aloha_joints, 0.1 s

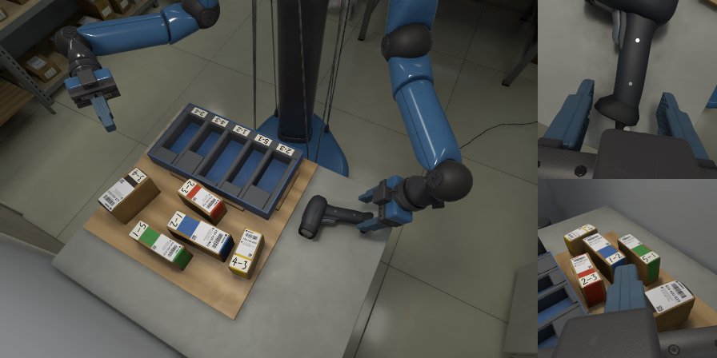R joints 52 1 101 75 -91 -85, 480 -374 1060, 78 57 -26, 61 -79 11, 0. L joints 13 20 70 26 -97 -104, 543 220 892, -2 -45 -89, -100 5 0, 64. Torso joints 788. Base. Camera 848 59 1604, -45 -10 -89, -15 99 -4
[0.221, 0.355, 1.224, 0.457, -1.696, -1.808, 0.68, 0.901, 0.021, 1.756, 1.303, -1.585, -1.478, 0.00, 0.788, 0.000, 0.000, 0.000]

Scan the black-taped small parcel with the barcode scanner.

[0.190, 0.349, 1.164, 0.458, -1.622, -1.810, 0.68, 0.902, 0.021, 1.756, 1.303, -1.585, -1.478, 0.00, 0.788, 0.000, 0.000, 0.000]
